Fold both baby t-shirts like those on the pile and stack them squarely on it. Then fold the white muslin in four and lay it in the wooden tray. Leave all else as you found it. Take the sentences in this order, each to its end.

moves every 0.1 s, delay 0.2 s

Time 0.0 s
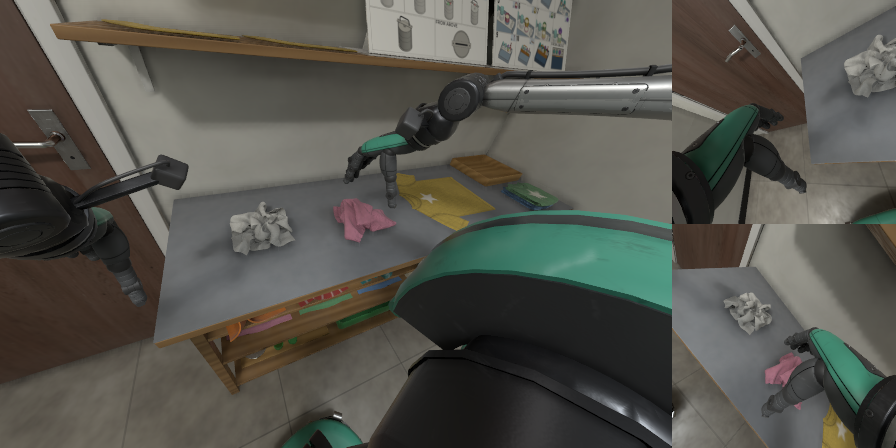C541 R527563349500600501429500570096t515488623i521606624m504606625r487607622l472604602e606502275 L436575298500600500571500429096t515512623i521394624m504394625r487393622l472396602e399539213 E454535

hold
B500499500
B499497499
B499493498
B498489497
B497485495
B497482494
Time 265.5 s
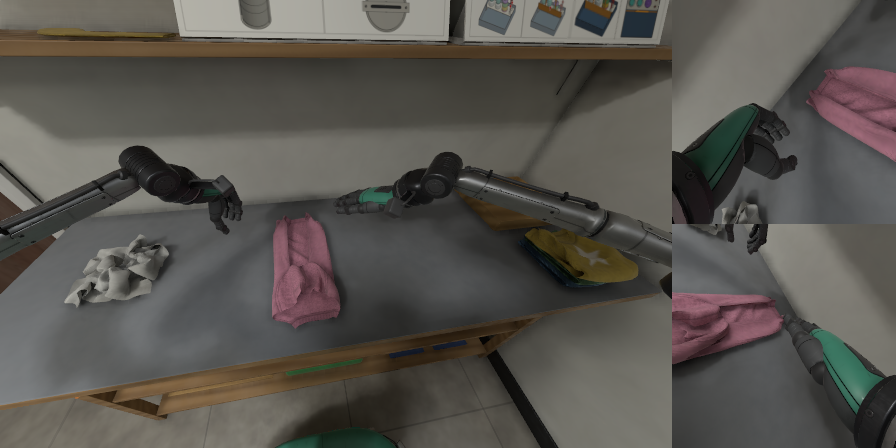C543 R524598344495600505426493567030t556604574i527644597m505653602r482645597l461622585e613551276 L442596348500600500485500401038t515480624i521427625m504426625r487426622l472424609e390553254 E491534

R488515481505484506500 L502501503501501500500
R487516481504483507500 L502501504
R487516481503484508500 L503501505501501500500
R488516482503485508500 L503501505
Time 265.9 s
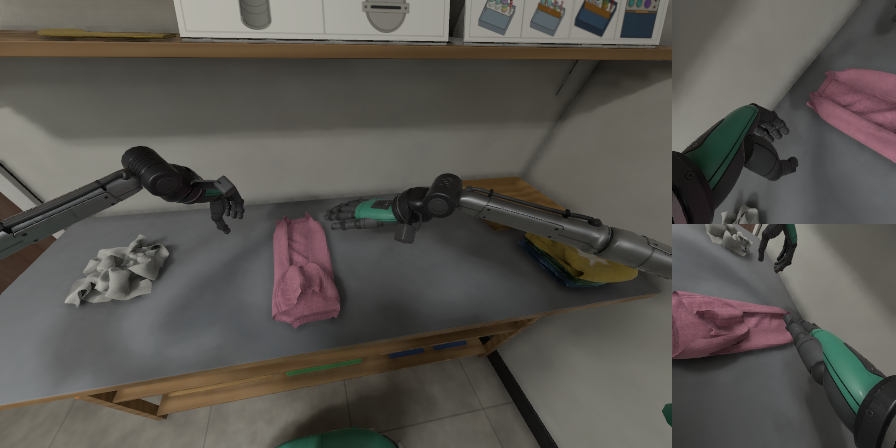C543 R519603338487599509415484551030t556604574i527644597m505653602r482645597l461622585e615553273 L442596350500600501484501401039t515480624i521426625m504426625r487426622l472423609e390554255 E491534

R488515483503485508500 L503501505501501500500
R487514485502486507500 L503501505502501500500
R487514486502487507500 L503502505502501500500
R488514487502487507500 L503502506501502500500
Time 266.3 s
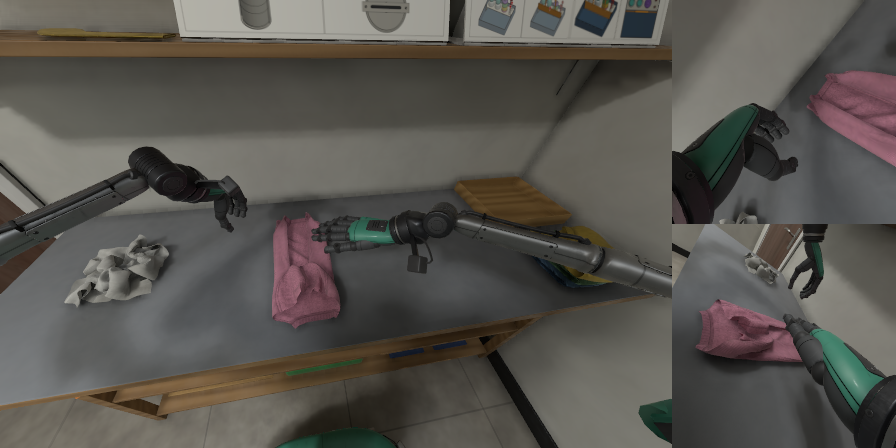C543 R513610330473596509409472529030t556604574i527644597m505653602r482645597l461622585e615558272 L444597352500600503482503402039t515480624i521426625m504426625r487426622l472423609e391554256 E491534

R488514488501487507500 L504501507501502500500
R487514488501487508500 L505501507501502499500
R487513488501487508500 L506502507501503499500
R488513489501488507500 L506503507502503500500
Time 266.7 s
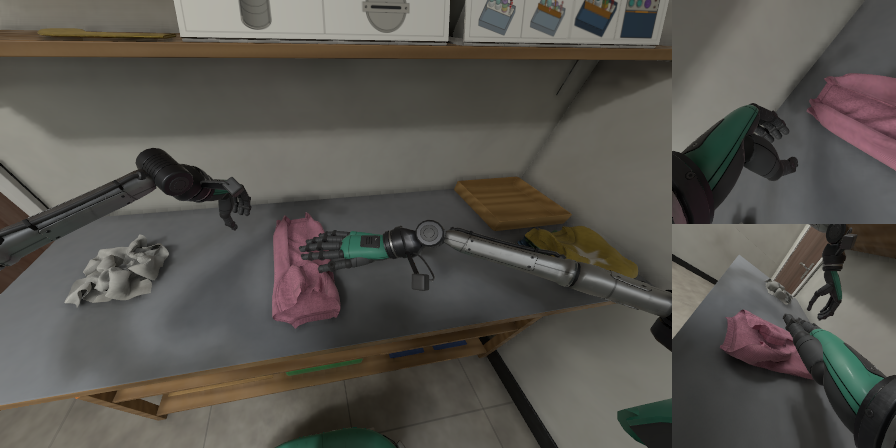C543 R507617324461592503409460509030t556604574i527644597m505653602r482645597l461622585e611565271 L445598355501600505479505402039t515480624i521426625m504426625r487426622l472423609e393555258 E491534

R488512491500490506500e488514503 L505503508502503500500
R489512493500493505500 L506503508502503500500
R489511495500496503500 L506502507
R490512496 L505502506501502499500
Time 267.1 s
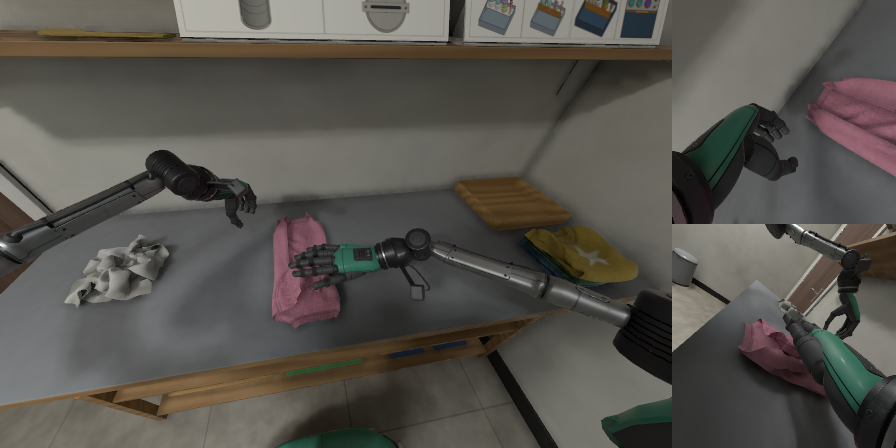C543 R502621320453588498412453496030t556604574i527644597m505653602r482645597l461622585e606572272 L448599358501600507475507403039t515480624i521426625m504426625r487426622l472423609e395556260 E491534

R491511498500500501500 L504501506501503499500
R492510498 L504502505502502500500
R492509498 L504502505502502500500
R493509499 L503502505
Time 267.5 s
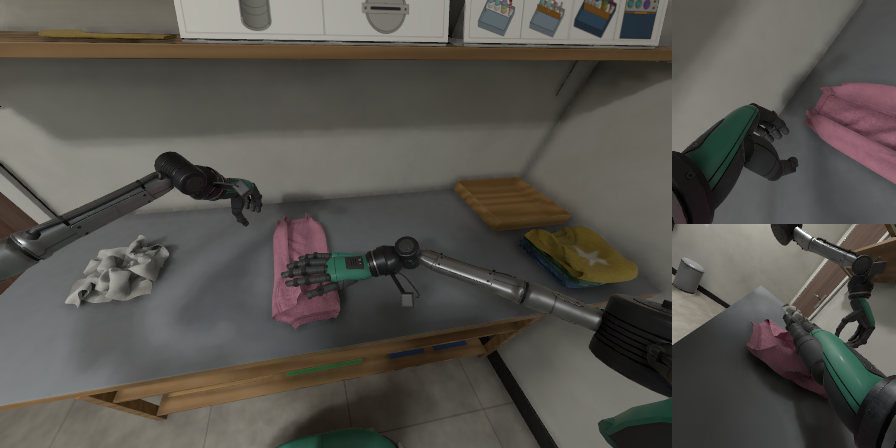C543 R497627318451587496413450494030t556604574i527644597m505653602r482645597l461622585e603576273 L450600361502600508472508404039t515480624i521426625m504426625r487426622l472423609e397557262 E491534

R495507499500500501500 L503501504501501499500
R497505499 L503501503501501499500
R498504499 L501501502501501500500
hold
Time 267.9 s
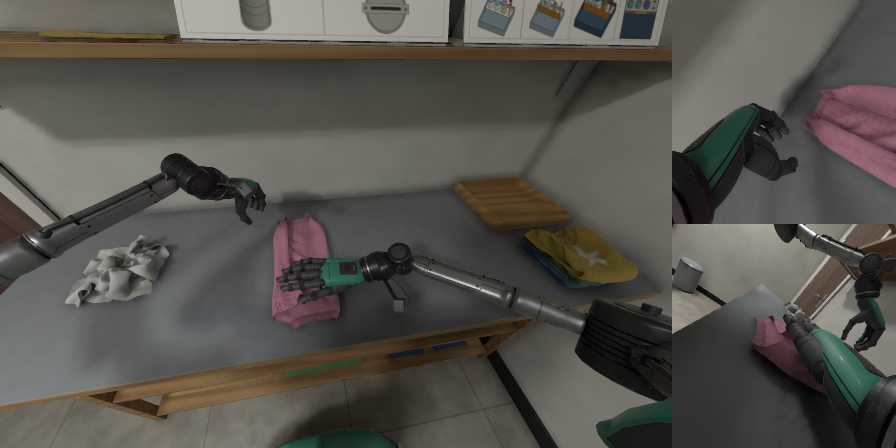C543 R495630318450586496414450494030t556604574i527644597m505653602r482645597l461622585e601579273 L452601363503599510470510405039t515480624i521426625m504426625r487426622l472423609e398558263 E491534

hold
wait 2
R500500500
R500503500
R499505500
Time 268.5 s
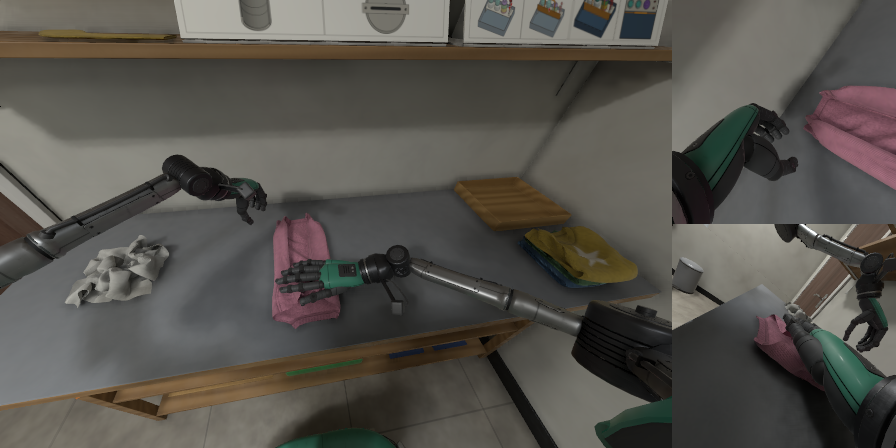C543 R494631318450586496414450494030t556604574i527644597m505653602r482645597l461622585e600579273 L452601364503599511469511405039t515480624i521426625m504426625r487426622l472423609e398558263 E491534

R499506500
R500505500
R500505500
R500506500
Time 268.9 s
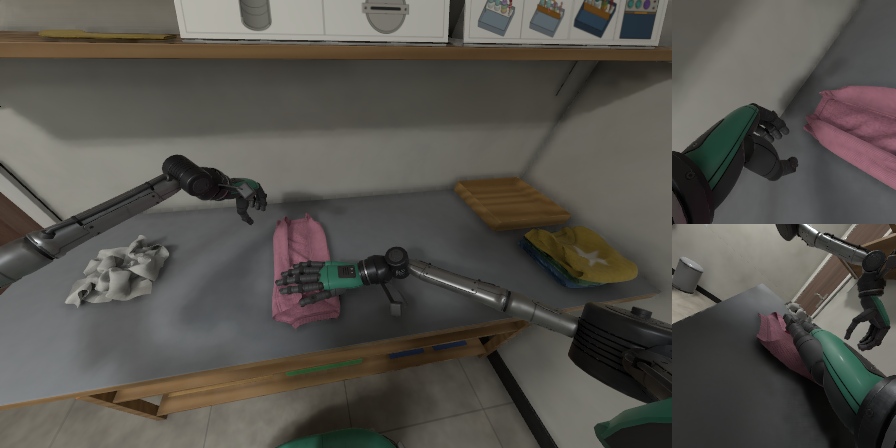C543 R494633318450586496414450494030t556604574i527644597m505653602r482645597l461622585e599580273 L452601364503599511469511405039t515480624i521426625m504426625r487426622l472423609e398558263 E491534

R500506500
R500506499
R500505499
R500505500t501500500
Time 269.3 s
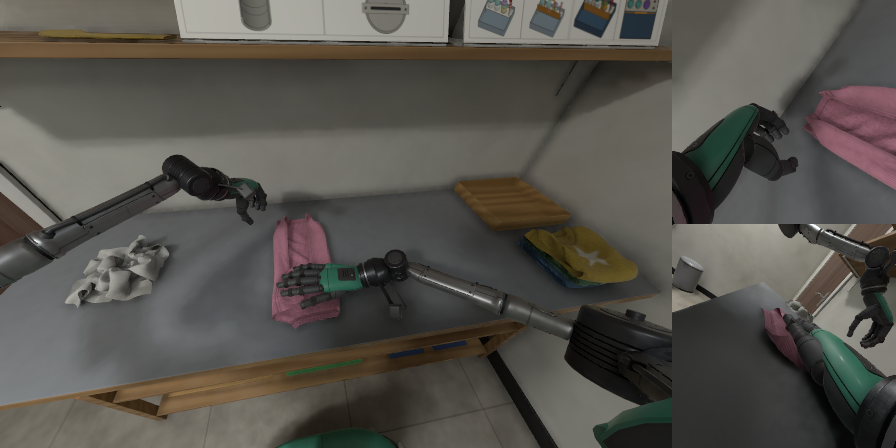C543 R494636318450586496414450494030t556604574i527644597m505653602r482645597l461623585e598582272 L452601364503599511469511405039t515480624i521426625m504426625r487426622l472423609e398558263 E491534

hold
Rt501499500i500500499
R500503500t497501500
Ri501500498
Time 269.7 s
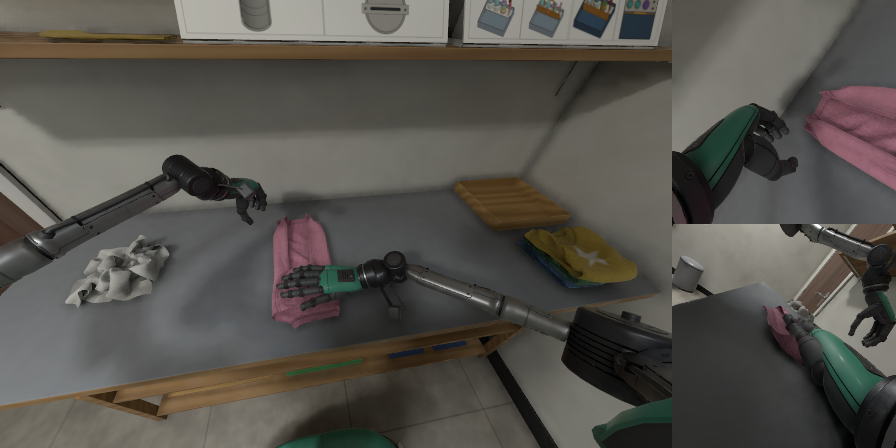C543 R494637318450586496414450494030t558603574i527644597m505653602r482645597l461623585e598582272 L452601364503599511469511405039t515480624i521426625m504426625r487426622l472423609e398558263 E491534

Rt494502501i501500498
Rt499500500i501500498
Rt502499500i500500497
hold
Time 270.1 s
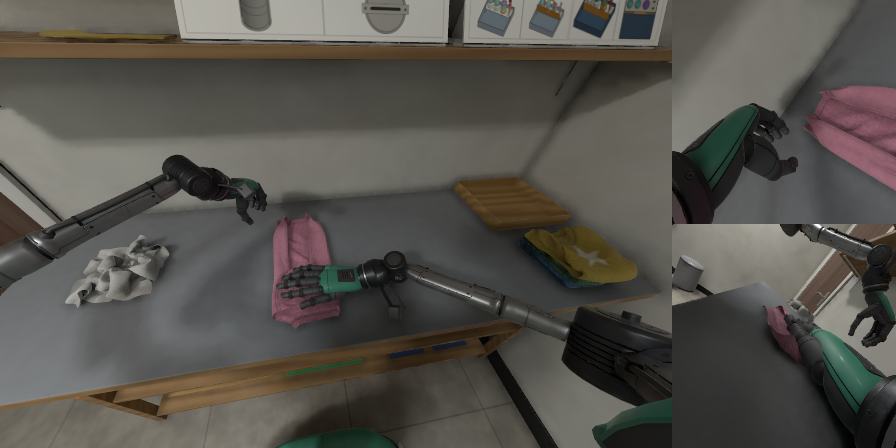C543 R494637318450586496414450494028t553605574i527641600m505653602r482645597l461623585e598582272 L452601364503599511469511405039t515480624i521426625m504426625r487426622l472423609e398558263 E491534

Rt503498500i500503493
R500500500i500502497
R500499499t502499500i500502500
R501498498i500501501
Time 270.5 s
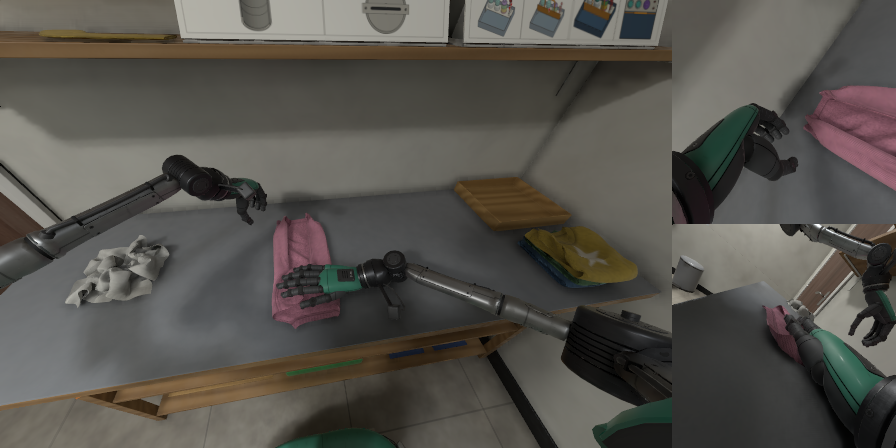C543 R494636318450587496414450494029t554604574i527643595m505653602r482645597l461623585e598582273 L452601364503599511469511405039t515480624i521426625m504426625r487426622l472423609e398558263 E491534

R501495499t500501500i500499502
R501490499t500500501
R501484500i500499501
R502480501t499500500
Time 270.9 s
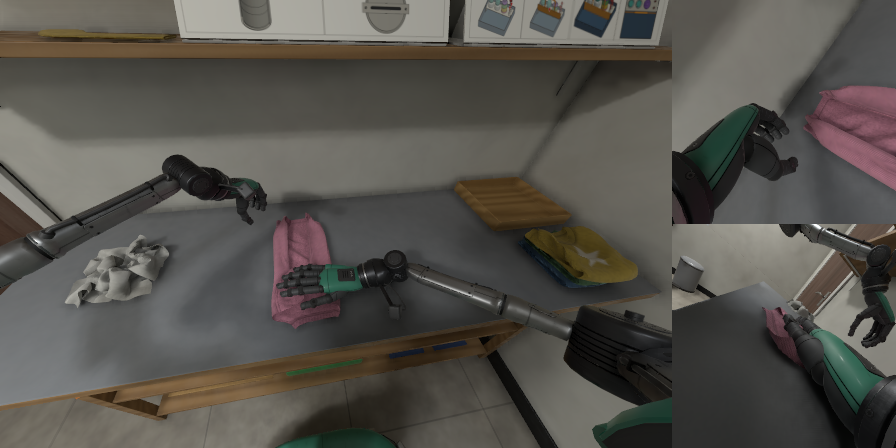C543 R494635318450587496414450494030t556604574i527644596m505653602r482645597l461623585e599581272 L452601364503599511469511405039t515480624i521426625m504426625r487426622l472423609e398558263 E491534

R503479502500501499500
R505479502
R508478505500503498500
R511477510500506496500
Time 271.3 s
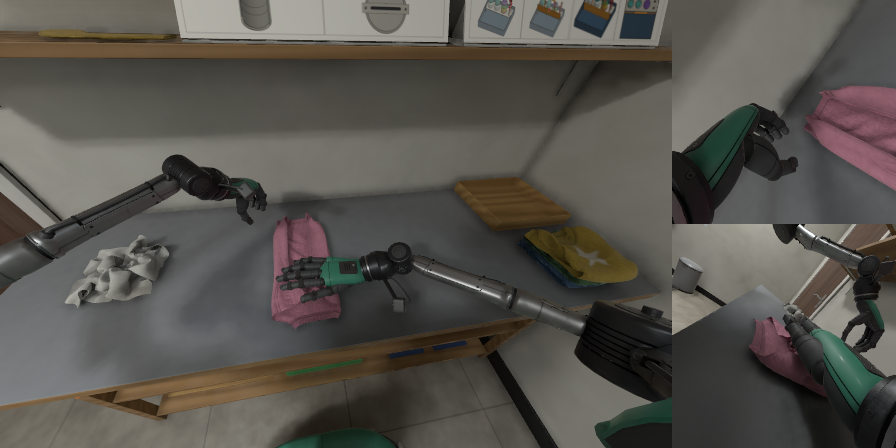C543 R495627318451587497413451495030t555604575i527643597m505653602r482645597l461623585e603577273 L452601364503599511469511405039t515480624i521426625m504426625r487426622l472423609e398558263 E491534

R514476515500510495500e515476503
R516477518500513493500
R517478521499514492500
R516479523499515492500
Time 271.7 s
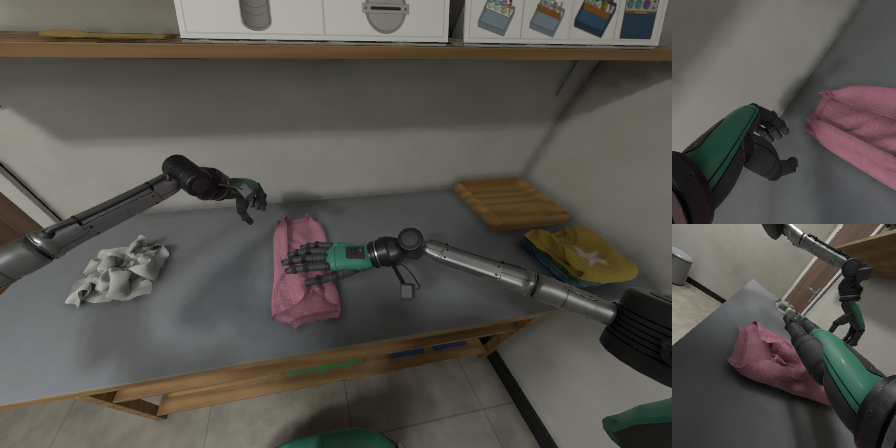C543 R501617324456590502410456505030t555604575i527643597m505653602r482645597l461623585e609567274 L452601364503599511469511405039t515480624i521426625m504426625r487426622l472423609e398558263 E491534

R513481523498516492500
R509484523498516493500
R505486523498515493500
R502488523498515494500
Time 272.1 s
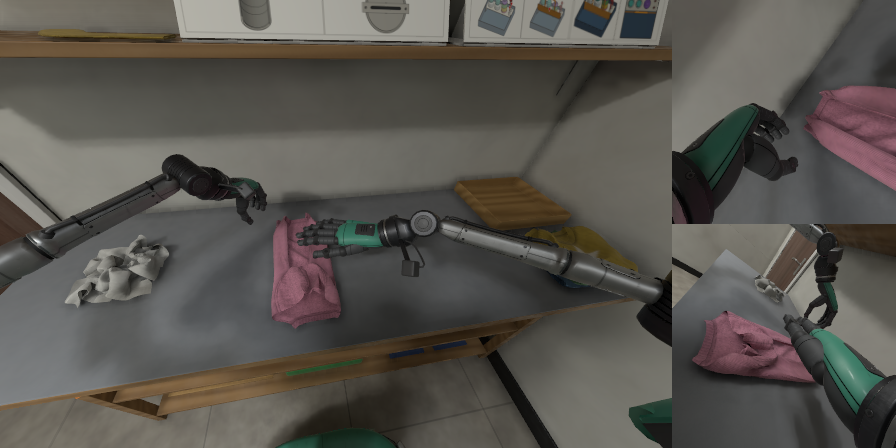C543 R507608334468594509409467526030t555604575i527643597m505653602r482645597l461623585e611558276 L452601364503599511469511405039t515480624i521426625m504426625r487426622l472423609e398558263 E491534

R501489524498516495500
R500489526497516495500
R499490527497516495500
R498491528497517495500e484495516
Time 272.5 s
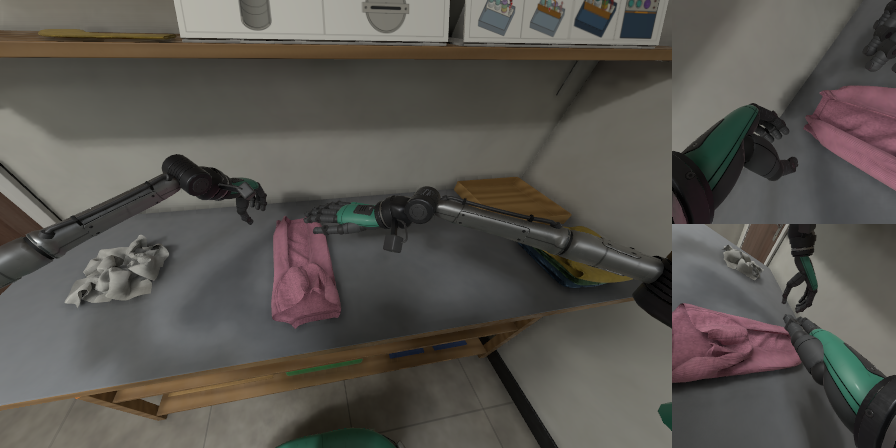C543 R509603344479597512415476548030t555604575i527643597m505653602r482645597l461623585e608555281 L452601364503599511469511405039t515480624i521426625m504426625r487426622l472423609e398558263 E491534

R498493527498516496500e484495515
R497495524498514497500
R497497518498511498500
R498497513499508498500
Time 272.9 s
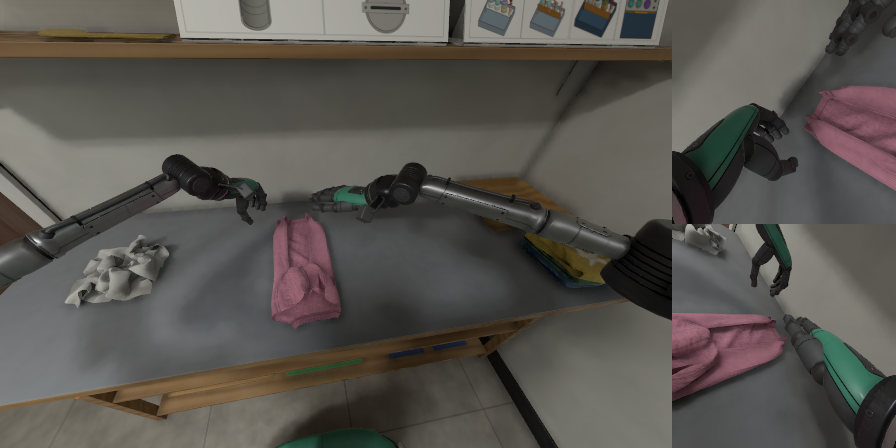C543 R509600356488599511428484567030t555604575i527643597m505653602r482645597l461623585e601554287 L452601364503599511469511405039t515480624i521426625m504426625r487426622l472423609e398558263 E491534

R499499507500505499500
hold
R500500500500500500500
hold
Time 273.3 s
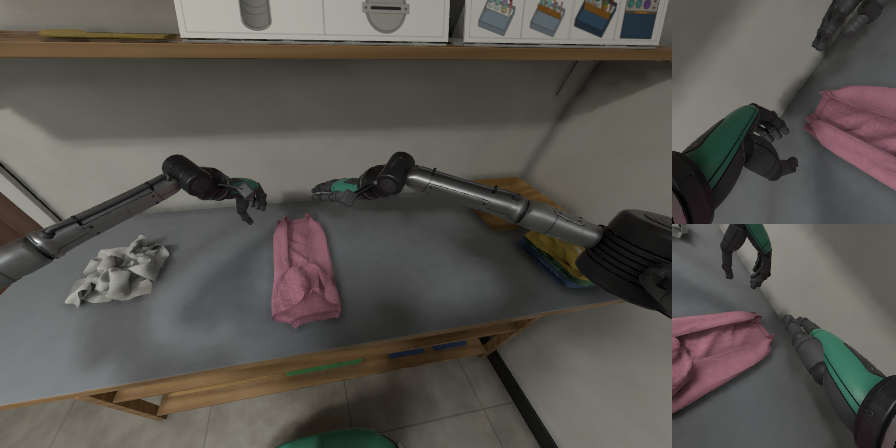C543 R508599361491599511436486575030t555604575i527643597m505653602r482645597l461623585e598554289 L452601364503599511469511405039t515480624i521426625m504426625r487426622l472423609e398558263 E491534

hold
Rt504498501i499498503m500499501
Rt520479513i498491511m499492508r500498503l500500501
Rt521449532i496481518m499479516r502490510l502496505
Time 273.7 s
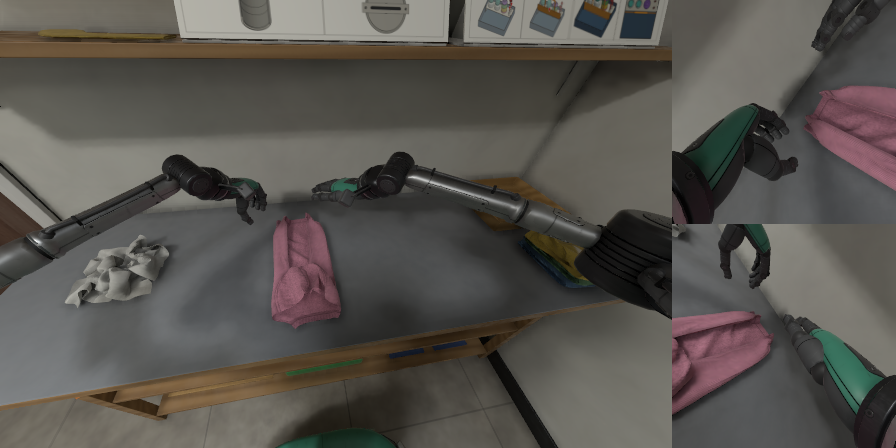C543 R508599361491599511435486575030t556603575i527643597m505653602r482645597l461623585e598554289 L452601364503599511469511405039t515480624i521426625m504426625r487426622l472423609e398558263 E491534

Rt497421545i495472521m499468518r504478519l506491511
Rt453408539i496472517m500466514r504468520l508488512
Rt442428520i498480510m500475509l508488511
Rt455458504m500485504r502485507
